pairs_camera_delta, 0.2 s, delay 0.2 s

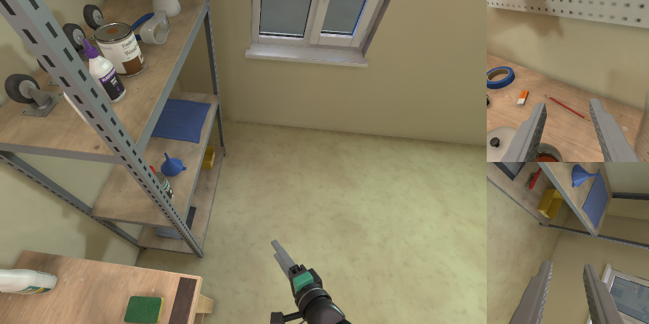R 89 233 611, -33 -33 88, -22 -88 -41, 34. L -550 550 355, -82 57 12, -46 -76 47, 47. Base. Camera 1709, 0 -55 -84

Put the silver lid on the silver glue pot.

R: position x=+0 y=+0 z=+0 rotation rx=+0.1 ry=+0.1 rz=+0.0 | L: position x=+12 y=+116 z=+8 rotation rx=+2.7 ry=+3.3 rz=-11.2 | base forward=+0 left=+0 turn_left=+0.0
